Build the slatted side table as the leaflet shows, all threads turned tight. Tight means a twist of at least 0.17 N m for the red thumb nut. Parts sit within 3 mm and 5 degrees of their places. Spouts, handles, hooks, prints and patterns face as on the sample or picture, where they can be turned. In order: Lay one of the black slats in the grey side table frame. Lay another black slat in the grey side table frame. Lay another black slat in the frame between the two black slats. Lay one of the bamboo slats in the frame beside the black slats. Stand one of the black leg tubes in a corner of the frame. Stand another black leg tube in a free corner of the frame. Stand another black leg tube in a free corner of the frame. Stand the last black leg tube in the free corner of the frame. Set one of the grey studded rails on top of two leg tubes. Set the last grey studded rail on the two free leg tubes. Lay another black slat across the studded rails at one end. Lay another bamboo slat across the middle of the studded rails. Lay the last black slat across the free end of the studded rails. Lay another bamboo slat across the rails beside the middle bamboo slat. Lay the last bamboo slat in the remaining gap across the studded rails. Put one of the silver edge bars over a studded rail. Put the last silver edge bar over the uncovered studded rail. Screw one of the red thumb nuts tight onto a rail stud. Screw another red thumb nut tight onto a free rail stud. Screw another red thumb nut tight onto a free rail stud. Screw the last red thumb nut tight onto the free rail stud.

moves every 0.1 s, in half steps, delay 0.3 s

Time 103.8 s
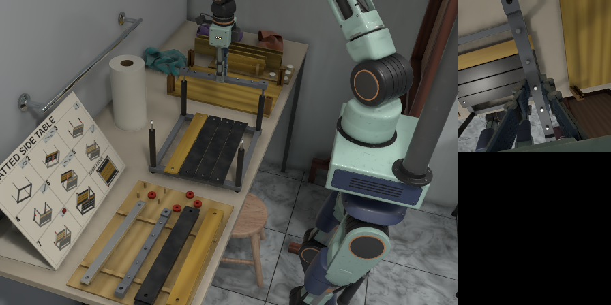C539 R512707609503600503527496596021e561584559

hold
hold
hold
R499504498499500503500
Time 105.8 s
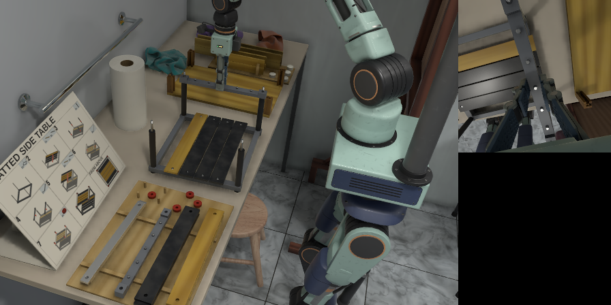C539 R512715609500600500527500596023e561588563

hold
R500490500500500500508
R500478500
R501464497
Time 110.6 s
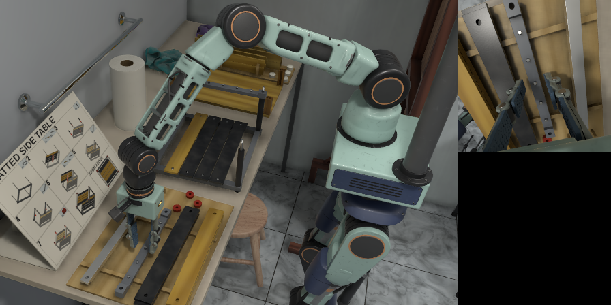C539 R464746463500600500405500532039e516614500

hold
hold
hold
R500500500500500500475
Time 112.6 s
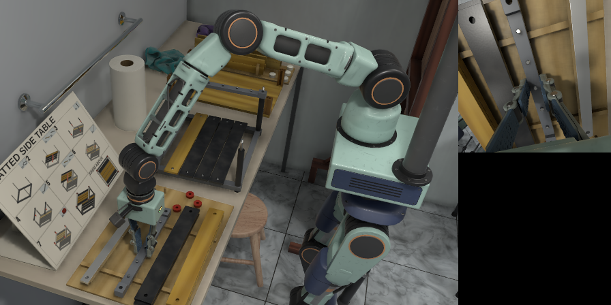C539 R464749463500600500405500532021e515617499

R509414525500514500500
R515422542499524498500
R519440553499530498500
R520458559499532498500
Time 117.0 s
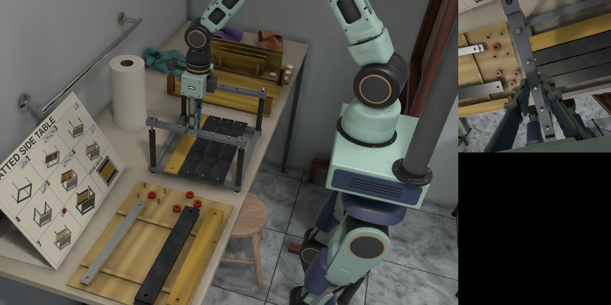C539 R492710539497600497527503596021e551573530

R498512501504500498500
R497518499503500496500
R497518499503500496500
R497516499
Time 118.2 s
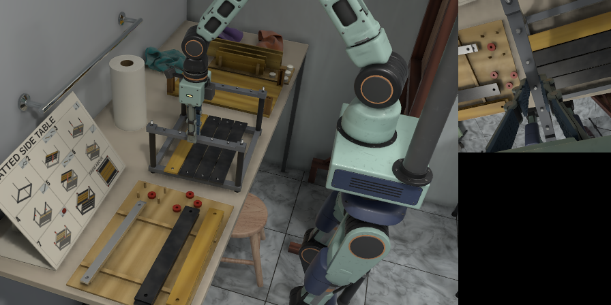C539 R492715539500600500527500596021e547576529

hold
hold
R500492500500500500530
R500480500
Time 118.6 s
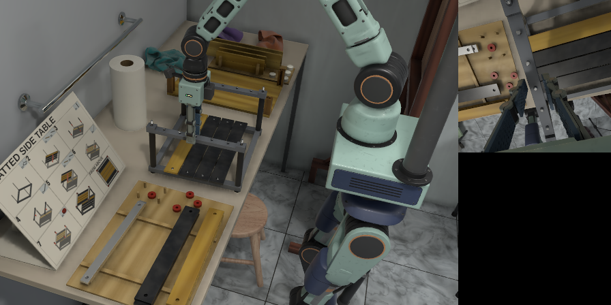C539 R491715539500600500527500596031e547576529

R501466497
R499458494500496500500
R498472483500490500500
R495490473500484500500
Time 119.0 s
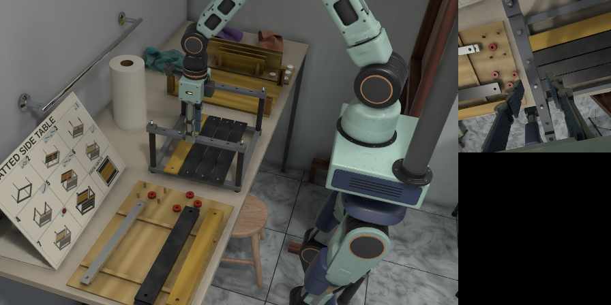C539 R491712539500600500527500596051e548575529

R493504458502476499500
R491510446500470500500
R491514437500466500500
R491514437500464500500
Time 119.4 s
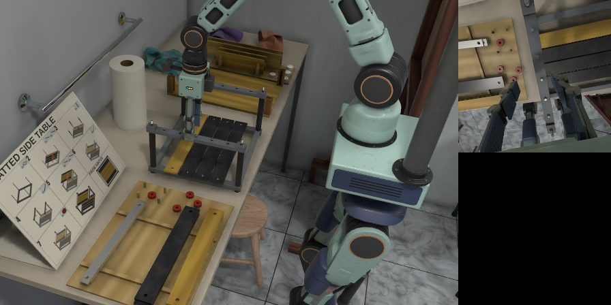C539 R491707534500600500518500598061e551573527

R491512437500466500500
R491512437500466500500
R488512436500464500500
R488512436500464500500
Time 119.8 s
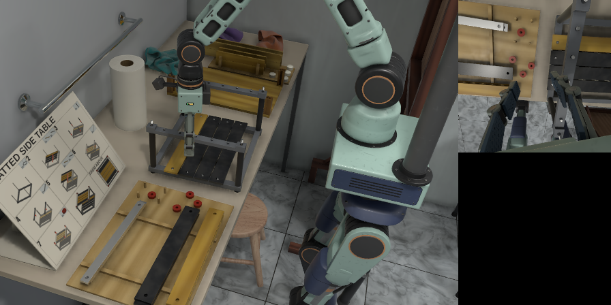C539 R489710521500600500492500600061e548574523

R491514437498464501500
R493514436498464501500
R489512438500464500500
R489512433500464500500
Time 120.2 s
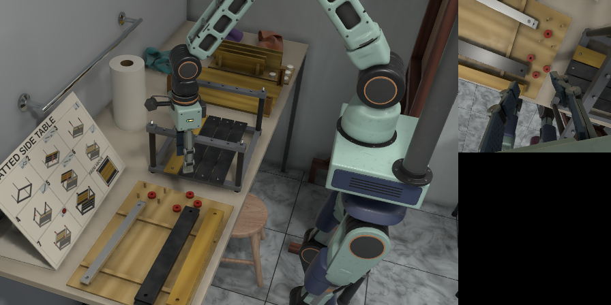C539 R486712506500600501465499594061e544576519

R490514435500466500500
R489512438498464501500
R491512437498464501500
R491514437500466500500
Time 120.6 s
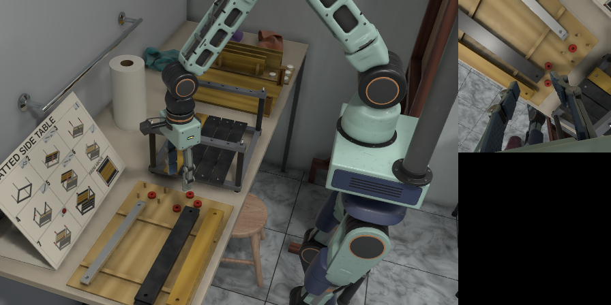C539 R484715492500600501441500581061e539579514

R491514437500466500500
R490514435500464500500
R489514438500464500500
R490520439498466501500
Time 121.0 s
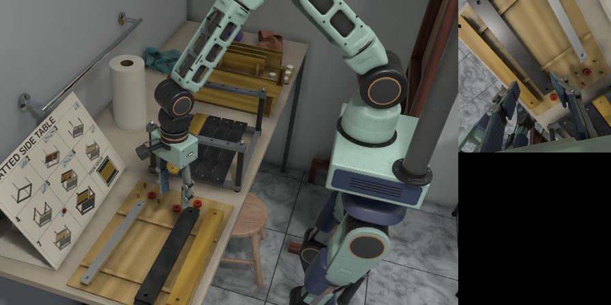C539 R482718478500600500421500562061e534584509

R491542450498472501500
R495562464498480501500
R496570480498488501500e469550485
R497564490e474544489
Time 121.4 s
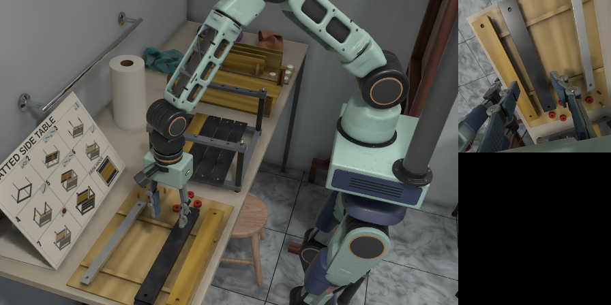C539 R480723464500600500408500539061e529590503

R501548497e482532492
R502530499501500502500
R500512500
hold
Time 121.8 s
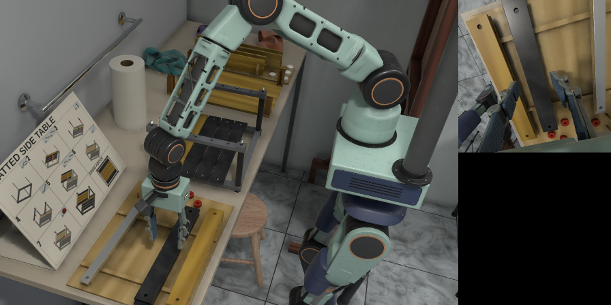C539 R479737460500600500405500532061e522600499

hold
R501500502
R500502500
R500508500
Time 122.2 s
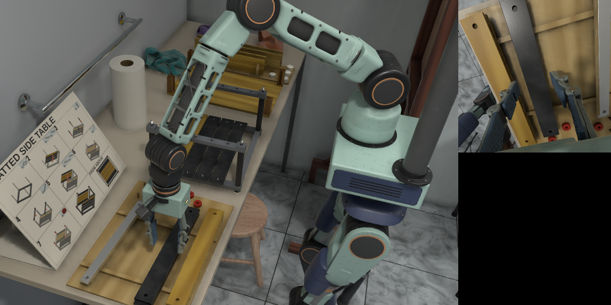C539 R479740460500600500405500532061e521603498

R500518500
R500528500
R499534498
R499528498
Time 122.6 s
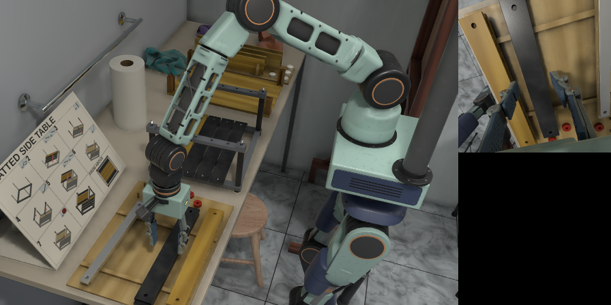C539 R479741460500600500405500532061e521603498

R499518498
R500510500
hold
hold
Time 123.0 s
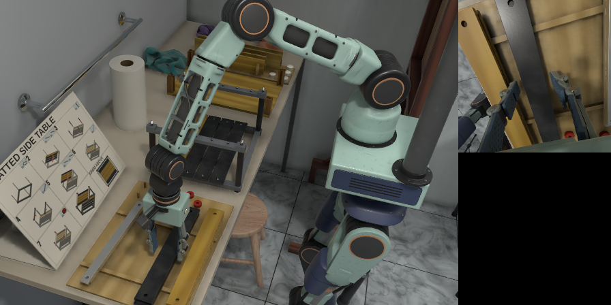C539 R479747460500600500405500532061e519607496

hold
R500498500500500500477
hold
hold
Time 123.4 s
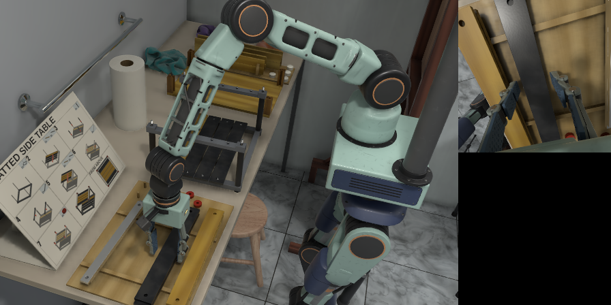C539 R479748460500600500405500532061e519608496

hold
hold
hold
R500502500500500500493
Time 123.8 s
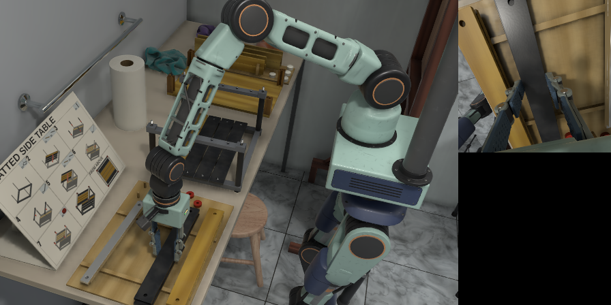C539 R479748460500600500405500532043e519608496

R500502500500500500504
hold
hold
hold
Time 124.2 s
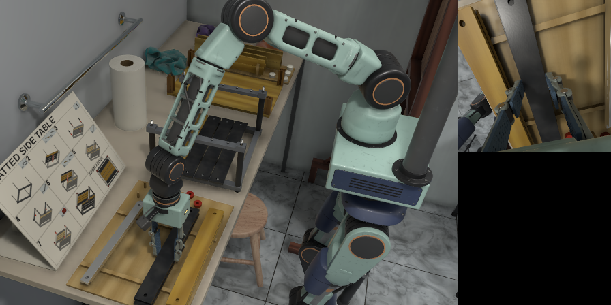C539 R479748460500600500405499531043e519608496

hold
R500492500
R500478500
R500454500
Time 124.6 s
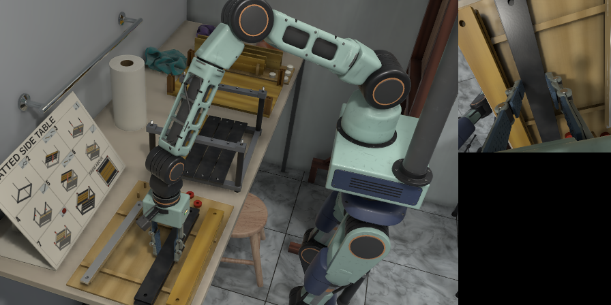C539 R479748460500600500405499531042e519608496

R501434502
R504414507
R508404516
R514404531
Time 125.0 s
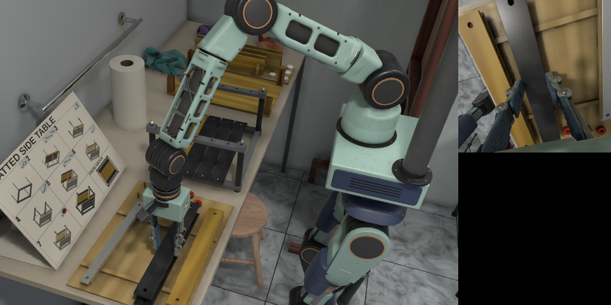C539 R479743460499600500405499532042e520605497

R519412549
R528428565499498498500
R534444577
R538462588
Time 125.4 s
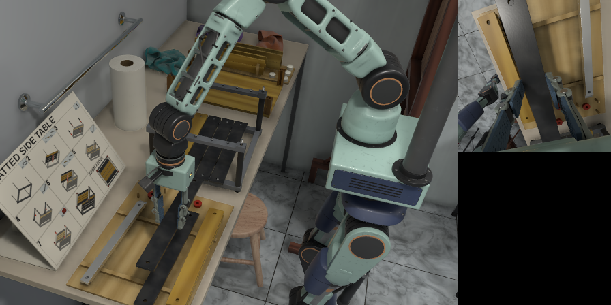C539 R481720465499600500405499532042e529590503

R540476592502498499500
R539484595
R543488597
R543488597e546478548
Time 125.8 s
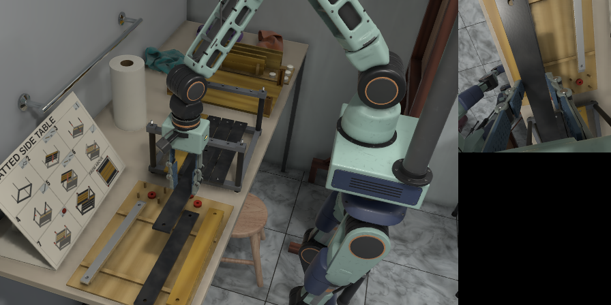C539 R488709480499600499405499531042e541578515

R542488595501498497500e547480545
R540488596
R540490596
R542488595
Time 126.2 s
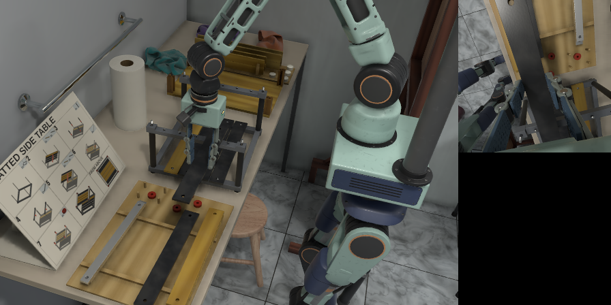C539 R499706504499600500404499530042e552571525

R543488597502498499500
R542488595
R542488595
R542488595
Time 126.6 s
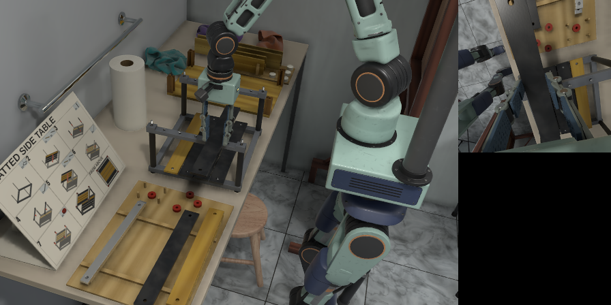C539 R508703526500600499404500529042e564567532

R540490596502498499500
R538494588
R533500578
R523520556
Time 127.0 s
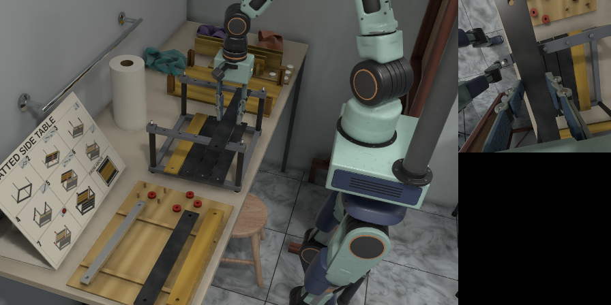C539 R517701547500600500404500528042e574565538

R513540532
R505540513
R501528502
hold
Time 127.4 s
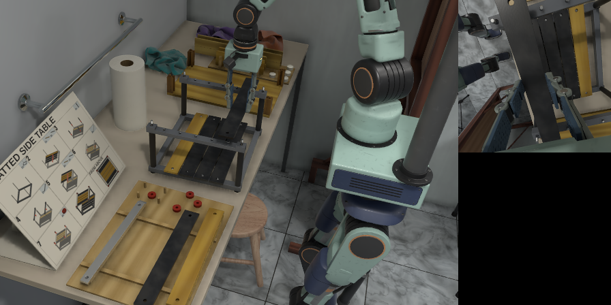C539 R524703562500600500404500527042e579566543

R499504498
R500500500
hold
hold
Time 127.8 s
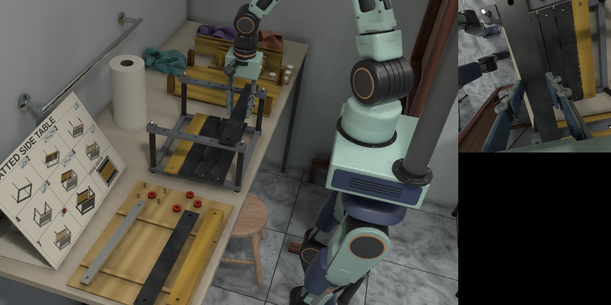C539 R524709563500600501404500527042e576569547

hold
R500504500
R500508500498498501500
R500510500
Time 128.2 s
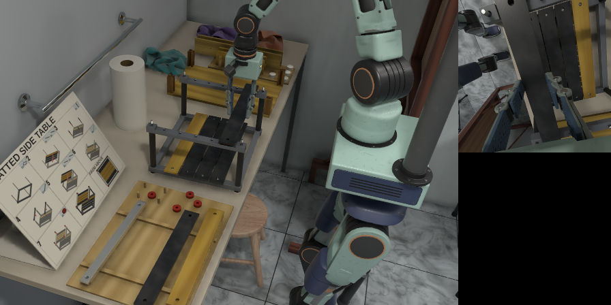C539 R524709563500600501404500527042e576569547

R501508502
R500510500
R500514500
hold
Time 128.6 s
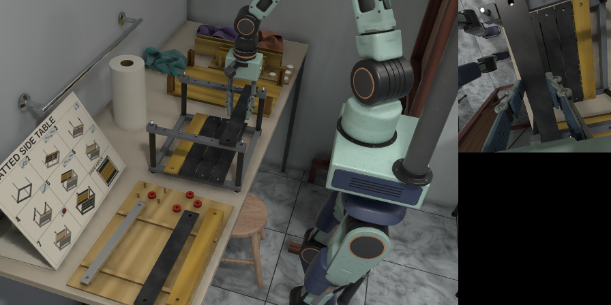C539 R524710563500600500404500526042e575569548

hold
R500510500
R500506500
R500504500
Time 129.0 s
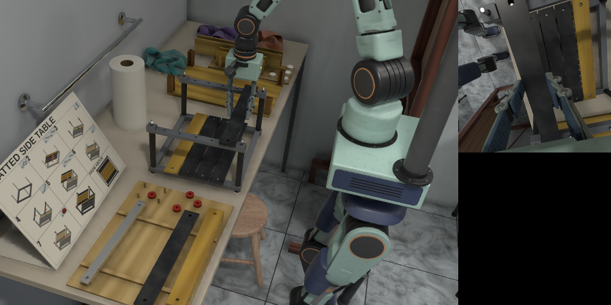C539 R524710563500600500404500526042e575569548

hold
hold
R500502500
hold
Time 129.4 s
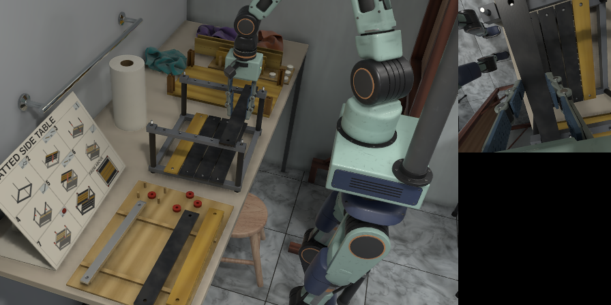C539 R524710563500600500404500526042e575569548

R500504500
R500508500
R500512500
R500514500
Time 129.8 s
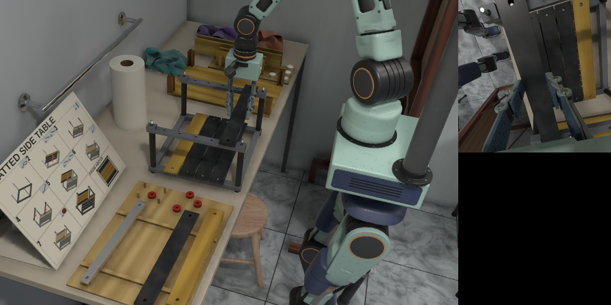C539 R524710563500600500404500526042e575569548

hold
hold
R500510500
R500506500
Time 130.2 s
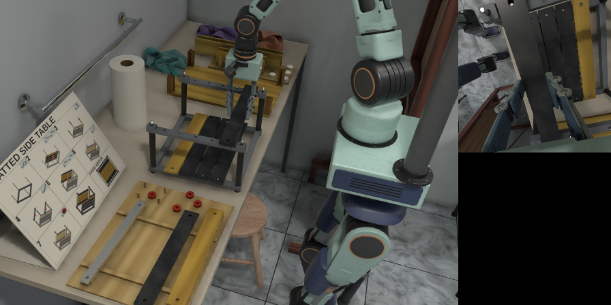C539 R524710563500600500404500526042e575569548

hold
R500504500
hold
hold
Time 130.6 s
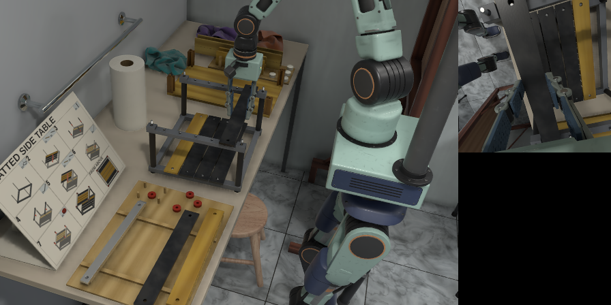C539 R524710563500600500404500526042e575569548

hold
R500502500
R500504500
R500508500
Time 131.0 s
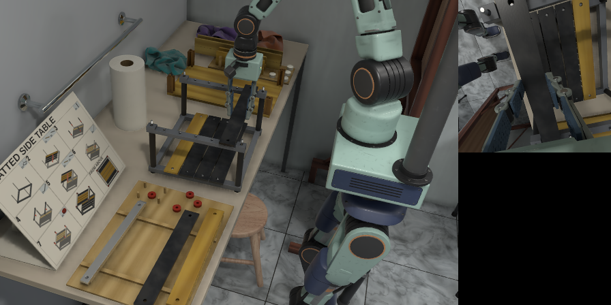C539 R524710563500600500404500526042e575569548

R501510497
R499508498
R499504498
hold
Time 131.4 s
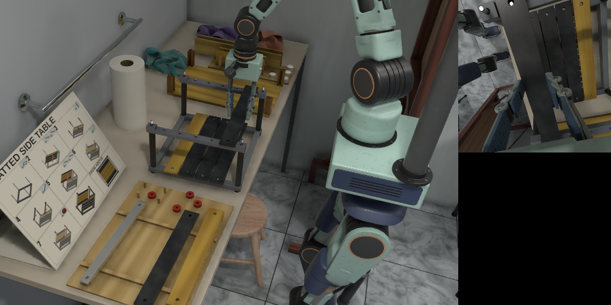C539 R525711563500600500404500526042e575570548

hold
R499502498500502500511
hold
hold
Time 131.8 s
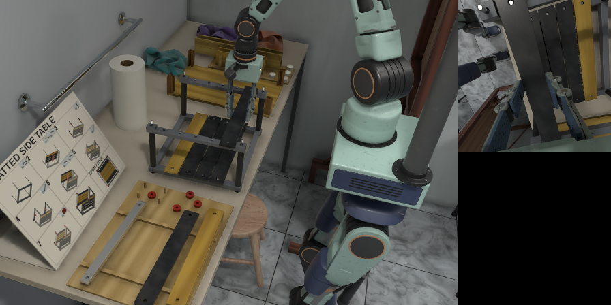C539 R525711563500600500404500526042e574570549

hold
hold
hold
R500490500500500500508
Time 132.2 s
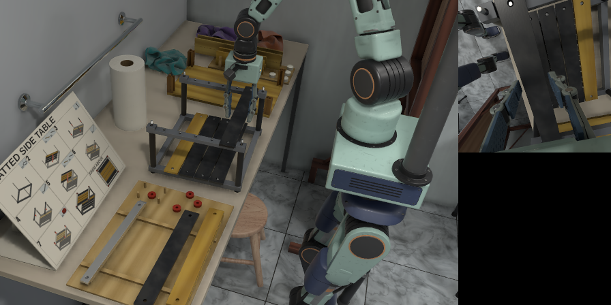C539 R524712563500600500404500527054e574570549

R499476498
R499456494
R496440484
R490444456
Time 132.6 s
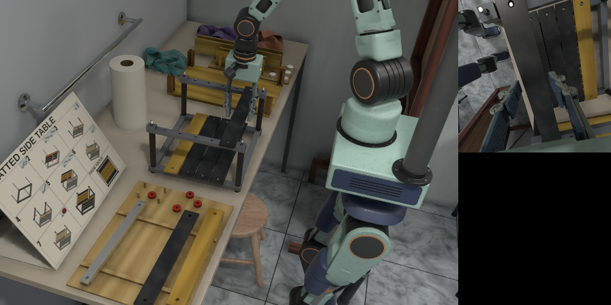C539 R525711563500600500404500527054e575570548

R483460430
R476488413
R475510402e476500481
R474520401
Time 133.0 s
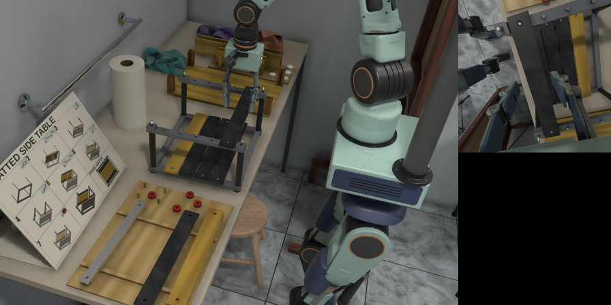C539 R523699556499600500404499527062e580564540

R476522400
R475522398
R474520401498502501500
R473520399
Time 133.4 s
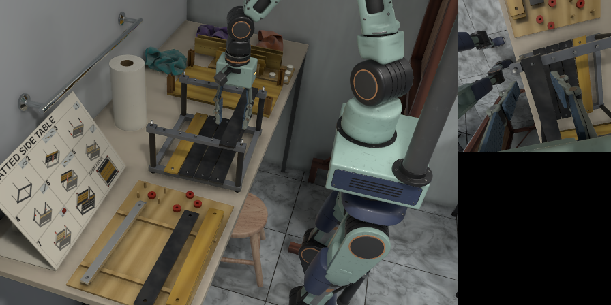C539 R517700535500600500404500527062e575563534

R473522399
R475522398
R474520401
R474518401
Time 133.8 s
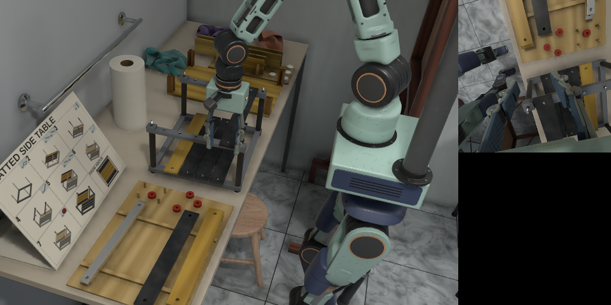C539 R511705512500600500404500528062e565565528

R473520399
R474520401500502500500
R476522400
R475530402
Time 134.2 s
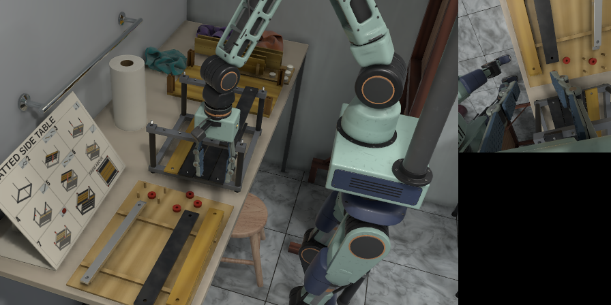C539 R506709492500600500404500528062e553570519

R475542407
R479562423
R485578442
R492580468
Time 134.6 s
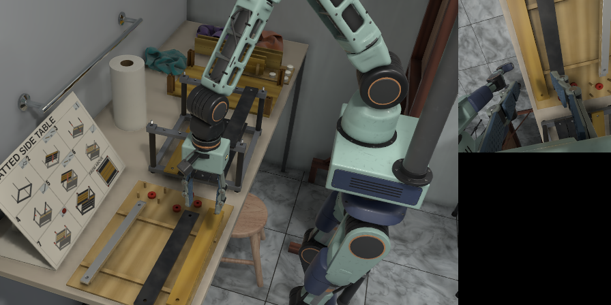C539 R499716468500600501404500529062e542577507

R498570488
R499550498
R500530500
hold
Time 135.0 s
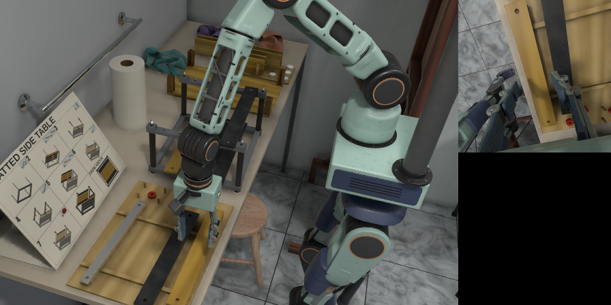C539 R497732457501600501404500529062e530589496

R500502500
hold
hold
R500508500
